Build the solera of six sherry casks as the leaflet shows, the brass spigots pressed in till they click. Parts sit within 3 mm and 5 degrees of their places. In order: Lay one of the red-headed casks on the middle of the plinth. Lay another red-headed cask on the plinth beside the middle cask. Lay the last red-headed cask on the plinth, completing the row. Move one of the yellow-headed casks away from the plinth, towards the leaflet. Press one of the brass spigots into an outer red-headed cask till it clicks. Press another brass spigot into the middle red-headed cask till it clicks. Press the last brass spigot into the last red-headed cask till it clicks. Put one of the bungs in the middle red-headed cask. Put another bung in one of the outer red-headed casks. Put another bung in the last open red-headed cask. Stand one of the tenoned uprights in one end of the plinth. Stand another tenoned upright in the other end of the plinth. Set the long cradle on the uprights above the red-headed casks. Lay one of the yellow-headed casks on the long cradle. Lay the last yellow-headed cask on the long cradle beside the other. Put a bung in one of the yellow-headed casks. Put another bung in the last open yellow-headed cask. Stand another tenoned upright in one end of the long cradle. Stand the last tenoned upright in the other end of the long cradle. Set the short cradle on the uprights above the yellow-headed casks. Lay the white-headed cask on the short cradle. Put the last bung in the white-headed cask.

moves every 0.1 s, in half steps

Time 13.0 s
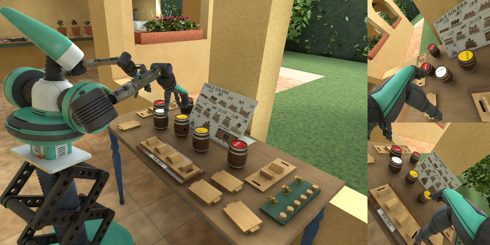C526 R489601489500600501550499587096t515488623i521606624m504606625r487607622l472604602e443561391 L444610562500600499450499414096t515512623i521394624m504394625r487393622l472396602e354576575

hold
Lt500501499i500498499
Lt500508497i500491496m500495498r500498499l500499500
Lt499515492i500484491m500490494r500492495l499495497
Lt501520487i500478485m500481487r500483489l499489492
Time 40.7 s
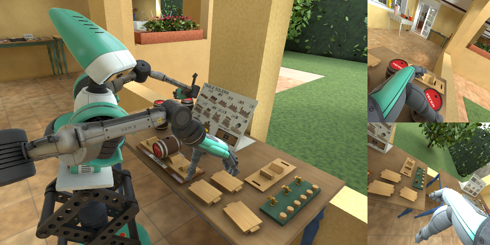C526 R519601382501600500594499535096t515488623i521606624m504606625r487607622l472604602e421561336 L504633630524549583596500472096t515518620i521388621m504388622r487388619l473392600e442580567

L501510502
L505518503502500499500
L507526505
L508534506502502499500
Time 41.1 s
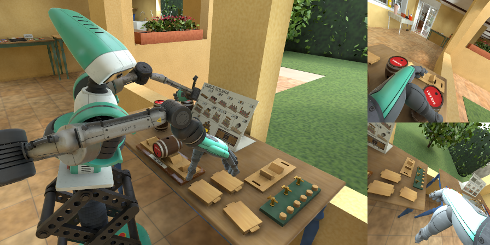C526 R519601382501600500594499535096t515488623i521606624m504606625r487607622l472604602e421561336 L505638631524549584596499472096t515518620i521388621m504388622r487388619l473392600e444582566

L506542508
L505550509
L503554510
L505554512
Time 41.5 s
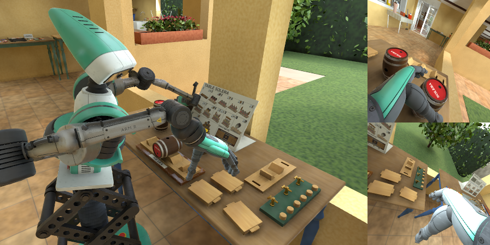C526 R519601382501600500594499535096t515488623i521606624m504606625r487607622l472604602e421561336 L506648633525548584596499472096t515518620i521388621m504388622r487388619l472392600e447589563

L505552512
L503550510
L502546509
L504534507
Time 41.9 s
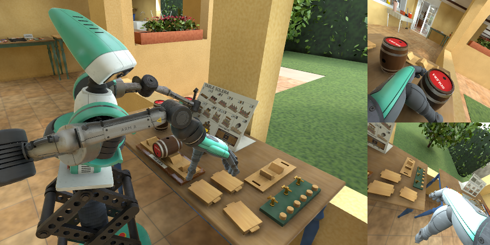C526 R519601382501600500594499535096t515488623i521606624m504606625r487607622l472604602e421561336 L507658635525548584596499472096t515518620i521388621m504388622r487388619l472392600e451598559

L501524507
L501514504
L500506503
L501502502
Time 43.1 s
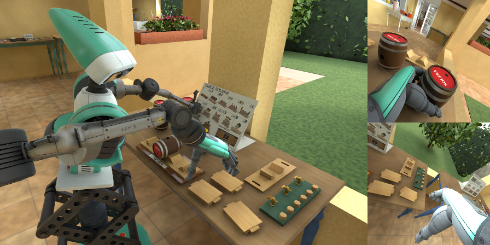C526 R519601382501600500594499535096t515488623i521606624m504606625r487607622l472604602e421561336 L507661636525549584596499472093t515506624i521397624m504400625r487403621l472405607e453602557

Lt500499501i500502501m500499500r500503500l500501501
Lt500482503i500515503m500503501r500503501
Lt501459502i499524504m500505501r500498500l500497499
Lt502448498i499526502m501512500r501505501
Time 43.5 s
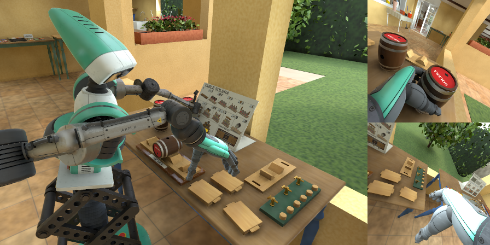C526 R519601382501600500594499535096t515488623i521606624m504606625r487607622l472604602e421561336 L508661636525549584596499472088t515503625i521401625m504400626r487403621l472406607e453602557

Lt502453497i499526501m501514499r501507501
hold
Lm500514500
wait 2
L498496501
L498490501
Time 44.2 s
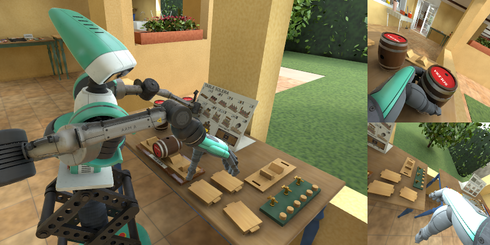C526 R519601382501600500594499535096t515488623i521606624m504606625r487607622l472604602e421561336 L507661636525549584596499472088t515504625i521401625m503401625r487404622l472404607e453602557

L500480500
L500472497
L499462498
L498456501
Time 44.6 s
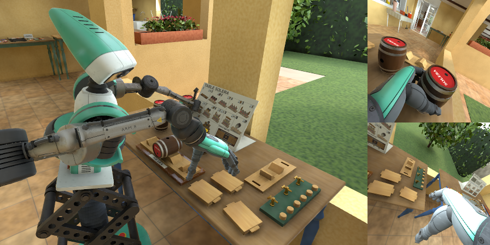C526 R519601382501600500594499535096t515488623i521606624m504606625r487607622l472604602e421561336 L507656636525549584596499472088t515504625i520401625m503401625r487404622l472404607e451598559

L500462500
L499472498
L500482497
L500490500
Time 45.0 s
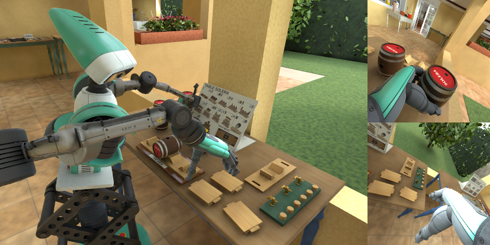C526 R519601382501600500594499535096t515488623i521606624m504606625r487607622l472604602e421561336 L507650636525549584596499472088t515504625i520401625m503401625r487404622l472404607e449594561

hold
hold
hold
L497482490499498498500
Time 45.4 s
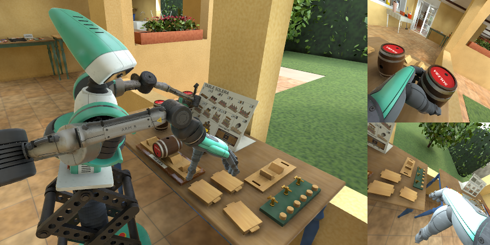C526 R519601382501600500594499535096t515488623i521606624m504606625r487607622l472604602e421561336 L507650636525549584596499472088t515504625i520401625m503401625r487404622l472404607e449594561

L493466480496494495500
L485442463494490490500
L476428450491484487500
L468420438490480482500
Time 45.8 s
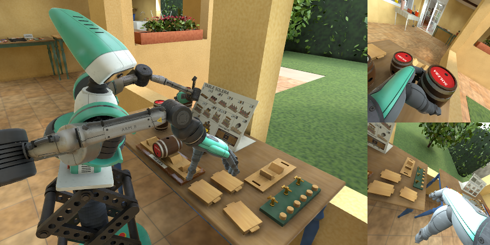C526 R519601382501600500594499535096t515488623i521606624m504606625r487607622l472604602e421561336 L503638628522551583598491480088t515504625i520401625m503401625r487404622l472404607e443585566

L465422428489478478500
L464430420489474475500
L464440415489472472500
L467452412488472473500e468466509
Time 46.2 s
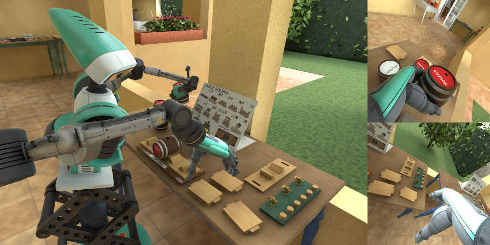C526 R519601382501600500594499535096t515488623i521606624m504606625r487607622l472604602e421561336 L496625611517554582596472499088t515503625i520401625m503401625r487404622l472404607e434578571

L469458411488474473500e473460505
Re501498502 L470464410488472473500e477464501
L472470408488472473500t501455497i500526502m501514500r500506500e479468500
L476476407488472473500e483472499
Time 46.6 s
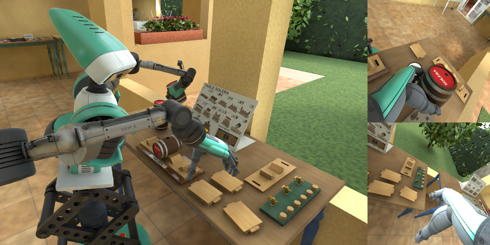C526 R519601382501600500594499535096t515488623i521606624m504606625r487607622l472604602e421561336 L490618593512558580587455519088t515503625i521401625m503401625r487404622l472404607e428570571

L481480406488472473500e485472497
L485484405485472473500e489476496
L488486405485472473500e489470493
L491488406487472472500e494474492
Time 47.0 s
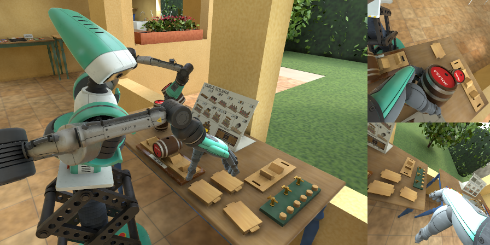C526 R519601382501600500594499535096t515488623i521606624m504606625r487607622l472604602e421561336 L486615573509564577572442540088t515503625i521401625m504401625r487404621l472404607e425565571

L492490407488474473500e493482495
L493494406486474475500e496492498
L499494406485472473500e500492497
L502496407487472472500e502490496
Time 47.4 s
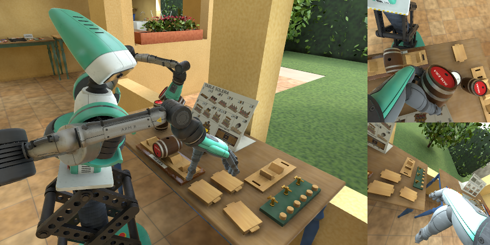C526 R519601382501600500594499535096t515488623i521606624m504606625r487607622l472604602e421561336 L485614554507569572551435557088t515503625i521401625m504401625r487404621l472404607e425562570

L503498408487474472500
L505500407487474472500
L506500408485472473500
L509502411485472473500
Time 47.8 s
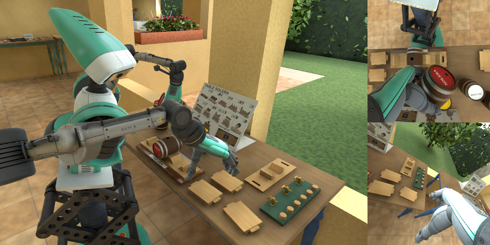C526 R519601382501600500594499535096t515488623i521606624m504606625r487607622l472604602e421561336 L486615535507574567525433570088t515503625i521401625m504401625r487404621l472404607e426560569

L513504413485474473500
L516506413487474472500
L516506413487474472500
L515510416487474472500
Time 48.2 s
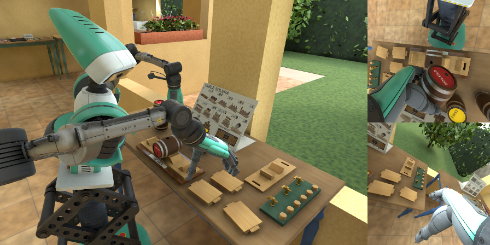C526 R519601382501600500594499535096t515488623i521606624m504606625r487607622l472604602e421561336 L489616518510578562499437578088t515503625i521401625m504401625r487404621l472404607e430559567

L517512418487474472500e521486485
L518516422485474473500e523484481
L519518424485474473500e526484478
L519524424487472472500e532486476
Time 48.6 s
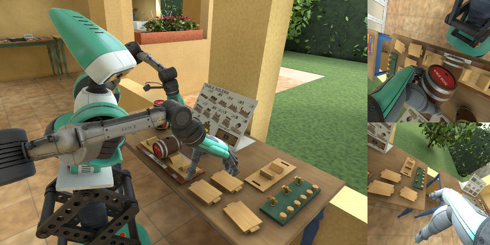C526 R519601382501600500594499535096t515488623i521606624m504606625r487607622l472604602e421561336 L493620502513581558473447580088t515503625i521401625m504401625r487404621l472404607e435556563

L519530426487474472500e536488472
L519542429487474472500e542494469
L518556435487476472500e548500464
L516570442488478476500e556510461
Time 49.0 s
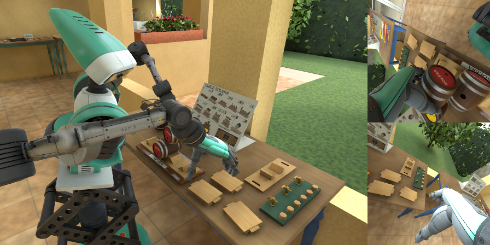C526 R519601382501600500594499535096t515488623i521606624m504606625r487607622l472604602e421561336 L497630488518582554449461577088t516503625i521401625m504401625r487404621l472404607e443555556

L514578451489482481500e557522465
L510576465490488485500e549528469
L503566479494494490500t499456498i500527502r500507501
L499548490
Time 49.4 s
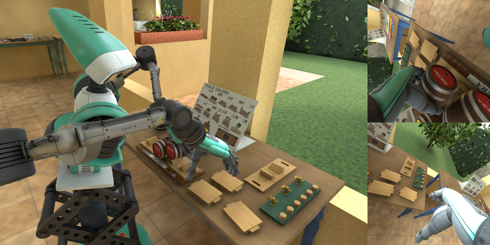C526 R519601382501600500594499535096t515488623i521606624m504606625r487607622l472604602e421561336 L498645482521583552440469574088t516503625i521401625m504401625r487404622l472404607e453559550

L499532496
L500514497
L499506498
hold
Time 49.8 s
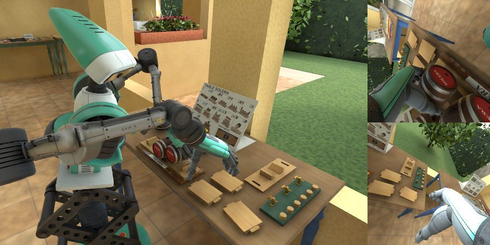C526 R519601382501600500594499535096t515488623i521606624m504606625r487607622l472604602e421561336 L498648482521583551440470574088t515504625i522401625m504401625r487404622l472404607e455562549

hold
L500498500
L500498500500498500500
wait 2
L499500498
